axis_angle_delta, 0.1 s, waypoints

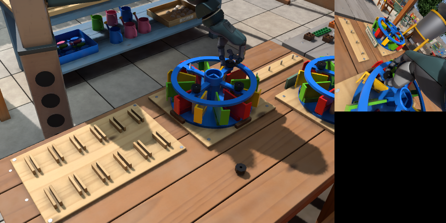R 445 -376 105, 1 0 -100, 69 -72 0, 9, tips 8 29 125, 22 62 126, 6 45 77. Base. Camera -53 -1188 680, 26 72 -64, 94 -34 0

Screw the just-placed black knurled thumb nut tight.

position: 0.0 0.0 0.0; rotation: 0.83 0.14 -0.55 0.1; gripper: 0.0; thumb: 1.1 1.5 -0.4; index: -0.3 -1.2 -0.4; middle: 0.0 0.0 -0.2
base: 0.0 0.0 0.0
